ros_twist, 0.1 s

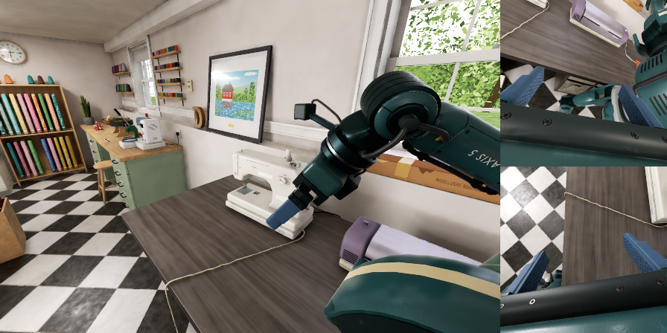R 273 -338 415, 58 4 -81, 21 -97 10, 110. L 386 80 388, -28 -85 -45, -93 14 33, 110. Camera 95 -65 603, 67 -65 -36, -70 -71 0

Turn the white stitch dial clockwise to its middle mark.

right_twist: {linear: {x: 0.000, y: 0.001, z: -0.076}, angular: {x: 0.00, y: 0.00, z: 0.00}}
right_gripper: {position: 0.110}
left_twist: {linear: {x: -0.002, y: 0.000, z: -0.078}, angular: {x: 0.00, y: 0.00, z: 0.00}}
left_gripper: {position: 0.110}
